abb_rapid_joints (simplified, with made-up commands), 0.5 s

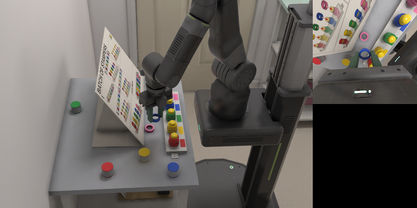R joints -29 25 124 -2 31 -93, 341 74 104, 1 -1 -100, -84 -54 0, 35. Torso joints 469. Base. Camera 385 1047 1013, -4 -75 -66, -100 5 0
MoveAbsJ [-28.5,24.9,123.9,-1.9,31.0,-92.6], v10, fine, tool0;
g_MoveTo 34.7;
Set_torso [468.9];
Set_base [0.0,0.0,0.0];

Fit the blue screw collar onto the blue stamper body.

MoveAbsJ [-4.9,20.0,133.2,-0.6,26.6,-155.3], v300, fine, tool0;
g_MoveTo 28.0;
Set_base [-0.1,0.2,0.0];
